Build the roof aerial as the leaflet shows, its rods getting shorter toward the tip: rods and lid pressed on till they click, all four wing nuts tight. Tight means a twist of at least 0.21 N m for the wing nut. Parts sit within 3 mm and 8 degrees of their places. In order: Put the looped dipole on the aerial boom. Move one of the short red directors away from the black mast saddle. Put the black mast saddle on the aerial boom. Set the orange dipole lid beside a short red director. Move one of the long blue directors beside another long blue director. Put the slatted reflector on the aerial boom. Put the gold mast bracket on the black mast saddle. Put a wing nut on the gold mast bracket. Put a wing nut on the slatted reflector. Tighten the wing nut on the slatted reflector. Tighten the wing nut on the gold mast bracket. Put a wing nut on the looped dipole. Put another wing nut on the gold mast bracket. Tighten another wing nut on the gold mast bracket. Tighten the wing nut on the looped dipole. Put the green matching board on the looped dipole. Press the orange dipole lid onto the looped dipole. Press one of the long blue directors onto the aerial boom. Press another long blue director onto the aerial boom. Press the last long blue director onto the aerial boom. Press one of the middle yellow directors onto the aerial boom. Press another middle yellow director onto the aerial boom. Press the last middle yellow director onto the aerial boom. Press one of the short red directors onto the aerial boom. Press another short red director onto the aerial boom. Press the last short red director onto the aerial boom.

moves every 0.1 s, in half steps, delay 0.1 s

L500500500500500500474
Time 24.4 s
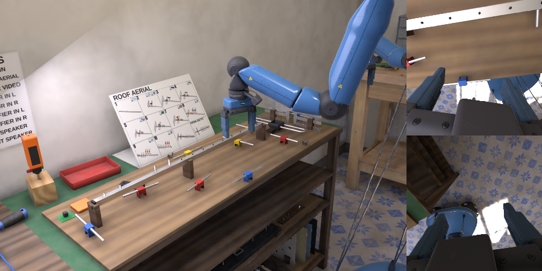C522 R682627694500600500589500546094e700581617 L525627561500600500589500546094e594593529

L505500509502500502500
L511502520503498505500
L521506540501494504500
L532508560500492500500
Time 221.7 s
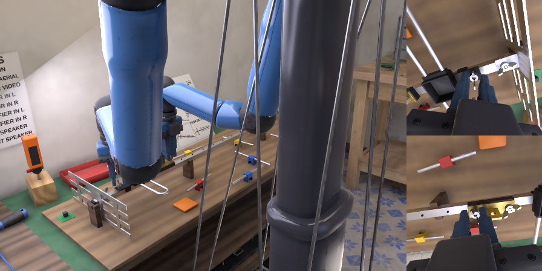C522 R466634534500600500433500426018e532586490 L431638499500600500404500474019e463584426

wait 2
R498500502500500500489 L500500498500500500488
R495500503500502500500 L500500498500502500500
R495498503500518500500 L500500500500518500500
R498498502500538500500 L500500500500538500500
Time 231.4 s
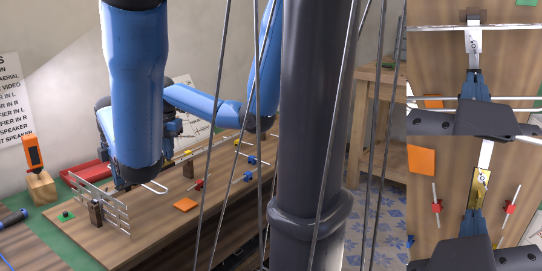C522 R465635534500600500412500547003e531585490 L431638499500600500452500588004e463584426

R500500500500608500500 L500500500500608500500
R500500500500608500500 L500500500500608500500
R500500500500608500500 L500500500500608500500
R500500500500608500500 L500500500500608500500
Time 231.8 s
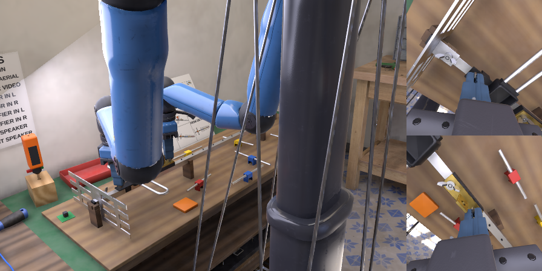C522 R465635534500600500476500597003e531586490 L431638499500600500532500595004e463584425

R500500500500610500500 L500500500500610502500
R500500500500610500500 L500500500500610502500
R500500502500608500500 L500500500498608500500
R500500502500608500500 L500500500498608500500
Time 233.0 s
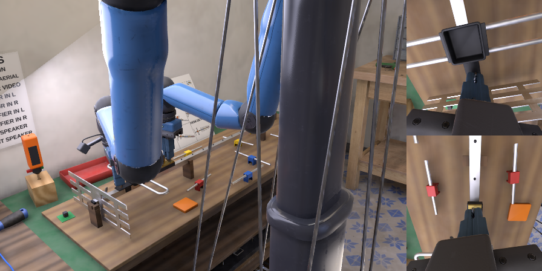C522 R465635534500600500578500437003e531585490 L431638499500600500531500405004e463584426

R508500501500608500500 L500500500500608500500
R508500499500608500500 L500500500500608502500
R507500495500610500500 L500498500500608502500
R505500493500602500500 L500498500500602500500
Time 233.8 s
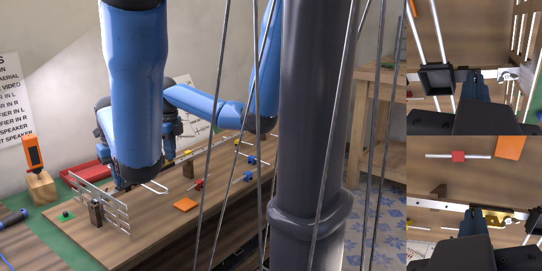C522 R467635533499600500459500409003e533586489 L431638499500600500415500447004e463584426

hold
R500500500500500500515 L500500500500500500517
hold
hold
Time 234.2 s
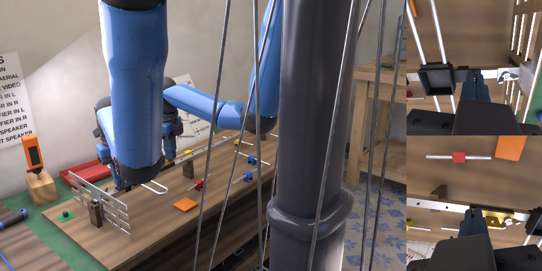C522 R467635533500600500459500409003e533586489 L431638499500600500416500446003e463584426

hold
hold
hold
R498496498 L500496500
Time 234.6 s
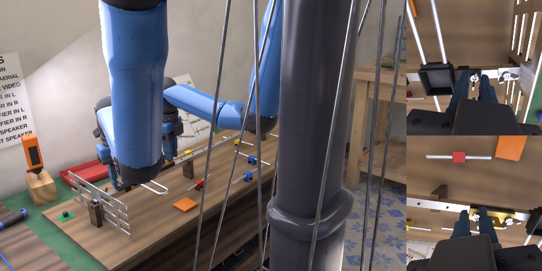C522 R467635533500600500459500409018e533586489 L431638499500600500416500446020e463584426

R500474498 L500484500
R498456500500492500500 L500474498500492500500
R498466500500450500500 L500480498500450500500
R498486498500406500500 L500494498500406500500
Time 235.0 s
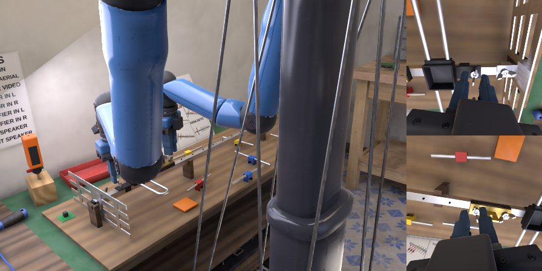C522 R467629533500600500466500406018e532586490 L431635499500600500420500440020e463584426

R500498500500388500500 L500500500500388500500
R500500502500384500500 L500500500500386500500
R500500502500384500500 L500500500500384498500
R500500500500384500500 L500500500500384498500
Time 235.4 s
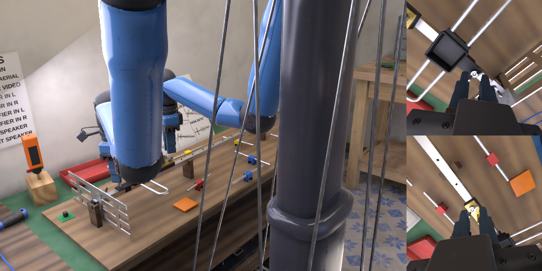C522 R467629533500600500548500412018e532586490 L431635499500600500492500400020e463584426

R498500500500384500500 L500500500500384500500
R498500500500384500500 L500498500500384500500
R500500500500384500500 L500500498500384500500
R500500500500386500500 L500500500500384500500
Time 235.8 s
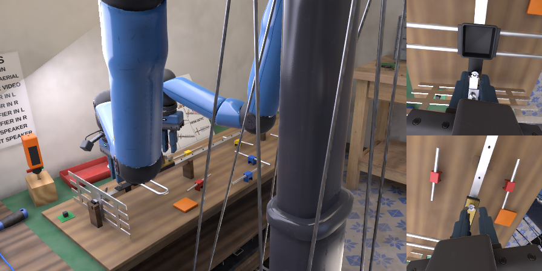C522 R466629533500600500598500482018e532586490 L431634499500600500572500431020e463584426

R500498500500384500500 L500500500500384500500
R500498500500384498500 L500498500500384500500
R500500500500384498500 L500500500500384498500
R500500500500384500500 L500500500500384498500
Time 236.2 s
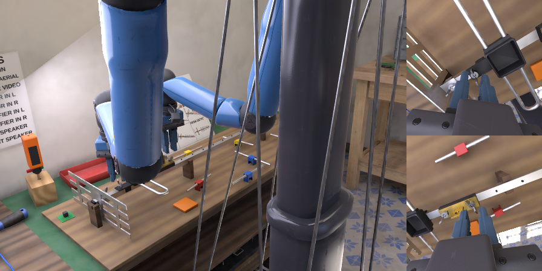C522 R466629533500600500576500565018e532586490 L431635499500600500599500513020e463584426

R500500500500384500500 L500500500500384500500
R500500500500384500500 L502498500500384500500
R498498500500384500500 L502498500500384500500
R498498500500384500500 L500500500500384500500
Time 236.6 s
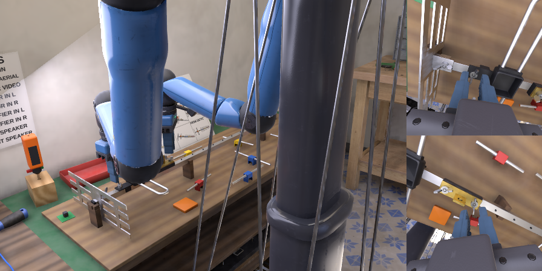C522 R466629533500600500497500600018e532586490 L431635499500600500552500585020e463584426

R500500500500384500500 L500500500500384500500
R500500500500384500500 L500500498502384500500
R500500500500384500500 L500498498502384500500
R500500500500384500500 L500500500500384500500
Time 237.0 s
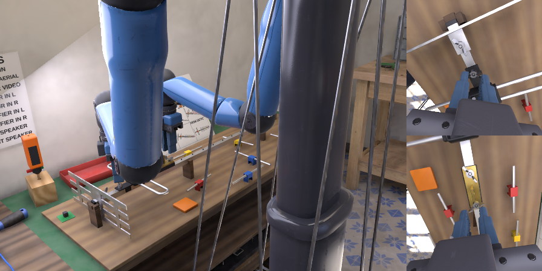C522 R466629533500600500421500561018e532586490 L431635499500600500467500594020e463584426

R500498500502384500500 L500500500500384498500
R500498502502384500500 L500500500500384498500
R500500500500384500500 L500498500500384500500
R500500500500390500500 L500498500500390500500
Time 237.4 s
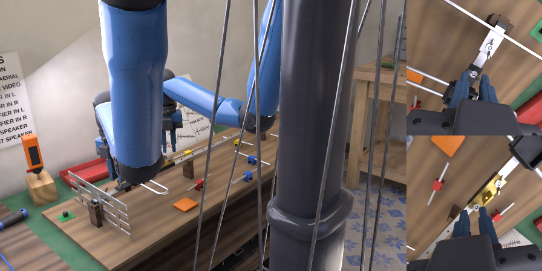C522 R466629534500600500403500476018e531586490 L431635499500600500406500533020e463584426

R500500500500412500500 L500500500500412500500
R498502500500440500500 L500502500500440500500
R498512500500470500500 L500504500500470500500
R500524498 L500508498
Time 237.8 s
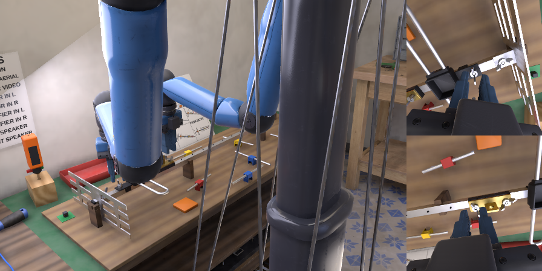C522 R466629534500600500432500427018e531585490 L431635499500600500403500475020e463584426

R500528498 L500514498
R500524500 L502518500500500500500
R500514500500500500500 L500512500
L500504500
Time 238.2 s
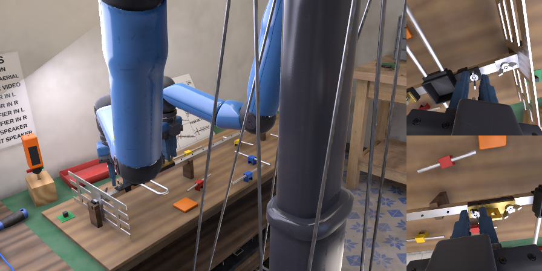C522 R466635534500600500433500426018e532586490 L431638499500600500403500474020e463584426

hold
hold
R498498502500500500489 L500500500500500500487
R495498503500502500500 L500498500500502500500
R496498501500518500500 L500498500500518500500
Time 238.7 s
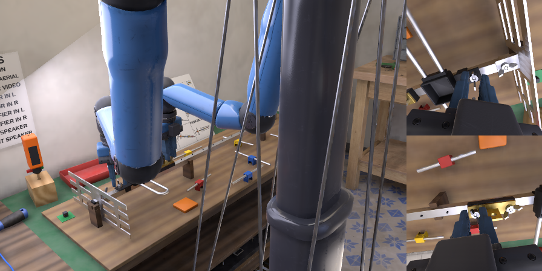C522 R465635534500600500433500426018e532586490 L431638499500600500403500474020e463584426

R498500500500538500500 L500500500500538500500
R502500500500568500500 L500500500500568502497
R502500500500596500497 L500500500500594502500
R500500500500606500500 L500500500500606500504
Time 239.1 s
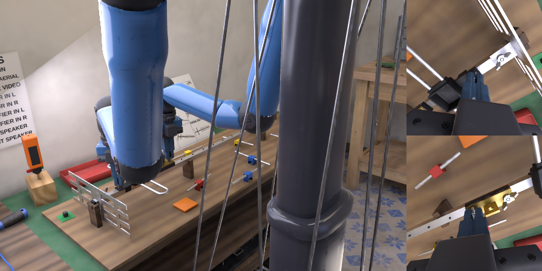C522 R465635534500600500409500458002e531585490 L431638499500600500401500514003e463584426

R500500500500608500504 L498500500500610500500
R500500500500608500500 L498500500500608500500
R500500500500610500500 L498500500500608500500
R500500500500610500500 L498500500500610500500
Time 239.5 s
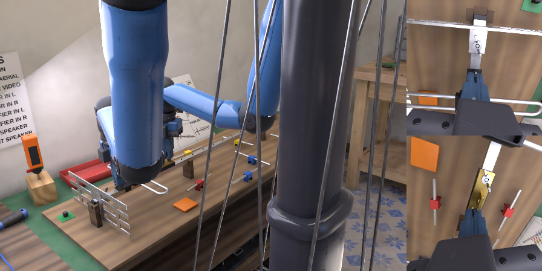C522 R465635534500600500408500538002e531585490 L431638499500600500443500582004e463584426

R500500500500608500500 L500500500500610500500
R500500500500608500500 L500500500500608500500
R500500500500608500500 L500500500500608502500
R500500500500608500500 L500500500500608502500
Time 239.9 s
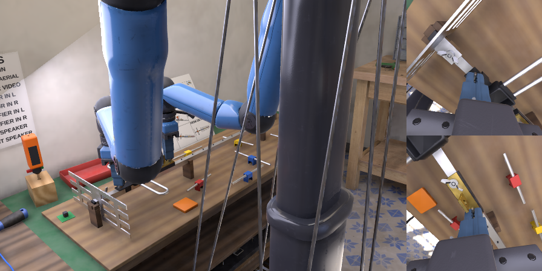C522 R465635534500600500466500594003e531586490 L431638499500600500523500597004e463584426

R500500500500608500500 L500500500500608500500
R500500500500608500500 L500500500500608500500
R500500500500610500500 L500500500500610500500
R500500500500610500500 L500500500500610500500
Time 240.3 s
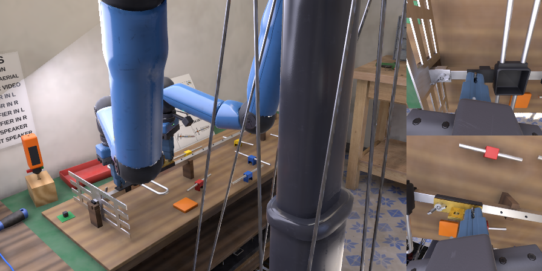C522 R465635534500600500547500588003e531585490 L431638499500600501587500549004e463584425

R500500500500608500500 L500500500500608502500
R500500500500608500500 L500500500500608502500
R500500500500608502500 L500500500500608500500
R500500500500608502500 L498500500498608500500
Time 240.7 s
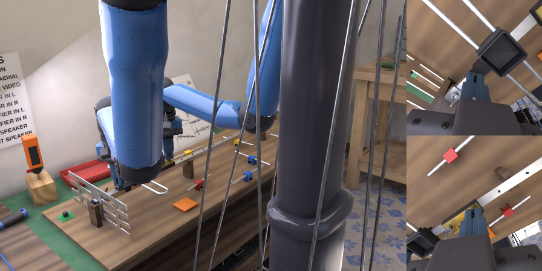C522 R465635534500600500597500525003e531585490 L431638499500600501595500468004e463584425

R500500500500608500500 L498500500500608502500
R500500500500608500500 L500500500500608502500
R502500500500608500500 L500500500500608500500
R504500503500610500500 L500500500500610500500
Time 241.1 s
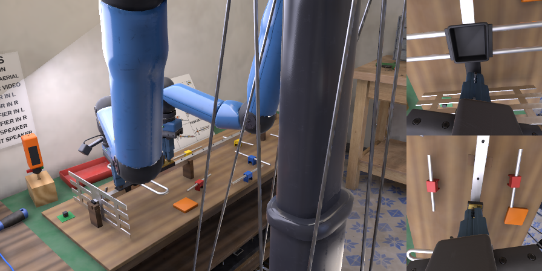C522 R465635534500600500584500446003e531585490 L431639499500600500541500409004e463584426

R506500503500610500500 L500500500500610500500
R506500499500608500500 L500500500500608500500
R507500497500608500500 L500500500500608500500
R507500495500608500500 L500500500500608502500
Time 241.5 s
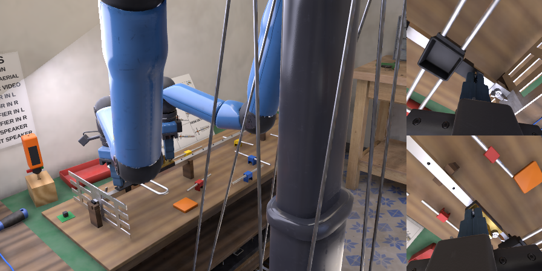C522 R466635534500600500516500401003e532586490 L431639499500600500460500408004e463584426

R505500495500600500500 L500500500502600502500
R503500494500562500500 L500500500502562500500
R502500498500522500500 L500500500500522500500
hold
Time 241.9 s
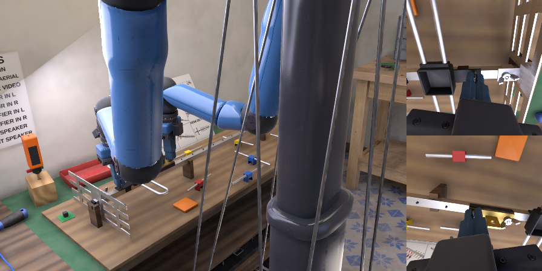C522 R467635533500600500459500409003e533586489 L431639499500600501416500446004e463584425

hold
R500500500500500500506 L500500498500500500506
hold
hold
L500498500
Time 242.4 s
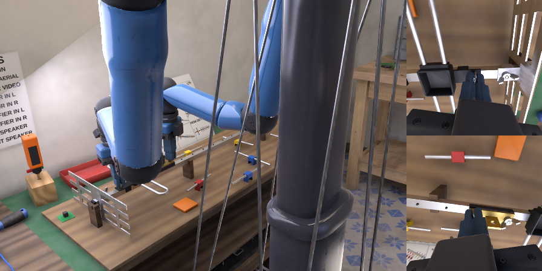C522 R467635533500600500458499409003e533586489 L431639499500600500416500446009e463584425

R500494500 L500496500
R500474500 L500484500
R500458500500492500500 L500474500500492500500
R500468500500452500500 L500482500500452500500
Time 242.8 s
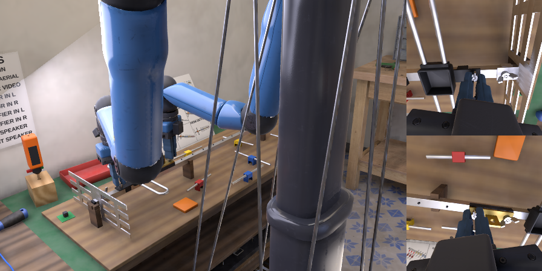C522 R467633533500600500458500409009e533586490 L431637499500600500416500446009e463584425

R498488500500410498500 L500494500500410500500
R498498500500392498500 L500500500500392498500
R498500502500390500500 L500500500500390498500
R498500502500388502500 L500500500500390500500
